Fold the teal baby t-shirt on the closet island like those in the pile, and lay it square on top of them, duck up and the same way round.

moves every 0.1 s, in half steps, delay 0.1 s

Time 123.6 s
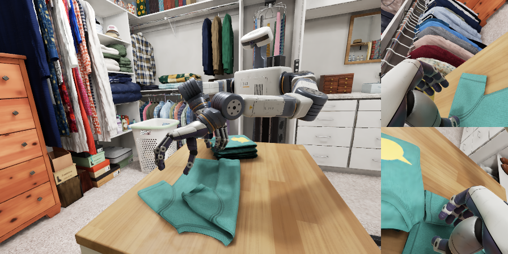C512 R516550393491599496585506447028t515525624i521568625m504568625r487569622l472571609e502501485 L485550353475592469597524495050t515486624i521421626m504420625r488420621l473418609e596518394

R483460508493514496500 L507462519500498489500
R484466507493512496500 L507468516500498492500
R487472507494510497500 L504474516500498494500
L503486509500498494500
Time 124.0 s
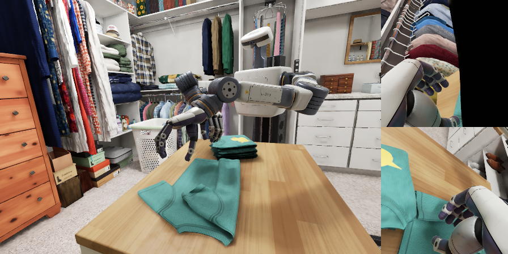C512 R513543395493599492579501439028t515525624i521568625m504568625r487569622l472571609e496499491 L486543356481593469598518496050t515486624i521421626m504420625r488420621l473418609e596512393

hold
R500500500
hold
hold
R503502500501498501500 L517496492501500499500t500487500i500512500m500512500r500512500l500512500e516492491
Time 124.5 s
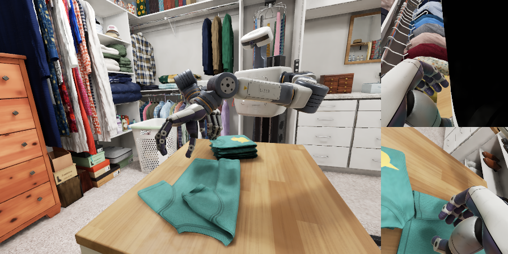C512 R513541395493599491578500438028t515525624i521568625m504568625r487569622l472571609e495498492 L486542357484594469599516497050t515486624i521421626m504420625r488420621l473418609e595511393

R506504497503496503500 L536494483503500497500
R509506495504494504500 L549492473503500497500t500492500i500508500m500508500r500508500l500507500
R510508493507492504500 L549494476506502497500t501489498i500506499m500502499r500504500l500504500
R511512495508490506500 L547494477504502496500t500498500i500502500m500502500
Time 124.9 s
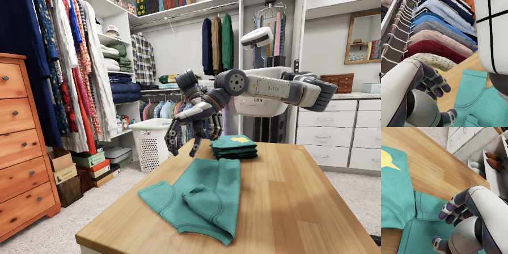C512 R514542395491599493580503440028t515525624i521568625m504568625r487569622l472571609e496498491 L493540354485594470599515497028t515475624i521431626m504431625r488431621l473429609e600510391

R511514495508488506500 L546494479504500496500t501489497i500508498m500504499
R511516495508488509500 L547492480504500496500t500503501i500500501m500502500
R511520495508488509500 L549492479504500496500t501490497i500506498m500503499
R513522493507490507500 L547494480504502496500t499505502i500497501m500500501
